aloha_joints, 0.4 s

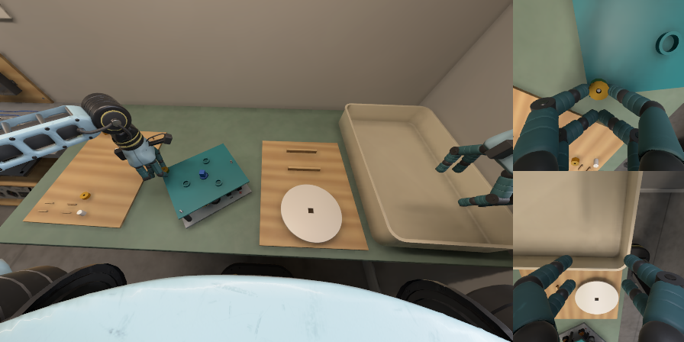R joints 131 102 -105 124 -83 115 24, 315 -421 1039, 0 -1 -100, -100 -1 0, 63, tips 19 -40 131, 19 40 131, -19 40 131, -19 -40 131. L joints 110 77 -118 117 -90 80 -114, 406 331 895, -1 0 -100, -89 -46 1, 19, tips 19 18 131, 19 -18 131, -19 -7 128, -19 7 128. Torso joints 664. Base. Camera 122 3 1351, 55 2 -84, 4 -100 0
[1.911, 1.343, -2.060, 2.042, -1.572, 1.402, -1.986, 0.17, 0.019, 0.018, 0.131, 0.019, -0.018, 0.131, -0.019, -0.007, 0.128, -0.019, 0.007, 0.128, 2.287, 1.777, -1.839, 2.165, -1.443, 2.009, 0.423, 0.57, 0.019, -0.040, 0.131, 0.019, 0.040, 0.131, -0.019, 0.040, 0.131, -0.019, -0.040, 0.131, 0.664, 0.000, 0.000, 0.000]

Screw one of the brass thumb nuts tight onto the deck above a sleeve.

[1.938, 1.289, -2.093, 1.978, -1.544, 1.378, -2.881, 0.04, 0.019, 0.016, 0.130, 0.019, -0.014, 0.130, -0.019, -0.006, 0.128, -0.019, 0.006, 0.128, 2.288, 1.777, -1.838, 2.165, -1.442, 2.010, 0.423, 0.57, 0.019, -0.041, 0.131, 0.019, 0.040, 0.131, -0.019, 0.041, 0.131, -0.019, -0.040, 0.131, 0.663, 0.000, 0.000, 0.000]
